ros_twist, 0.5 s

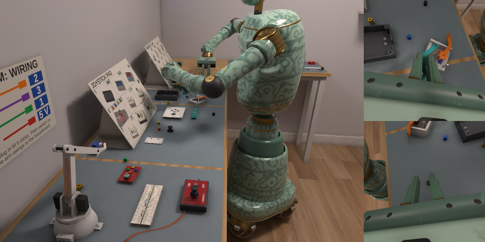R 321 -223 889, 12 70 -71, 99 -16 1, 20. L 430 22 884, -36 -65 -67, -88 48 0, 10. Base. Camera 416 1451 1372, 3 -90 -43, -100 -3 -1

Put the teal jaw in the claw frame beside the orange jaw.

right_twist: {linear: {x: 0.000, y: 0.000, z: 0.000}, angular: {x: 0.00, y: 0.00, z: 0.00}}
right_gripper: {position: 0.020}
left_twist: {linear: {x: -0.089, y: -0.076, z: -0.014}, angular: {x: 0.00, y: 0.01, z: 0.03}}
left_gripper: {position: 0.000}
cmd_vel: {linear: {x: 0.000, y: 0.000}, angular: {z: 0.000}}
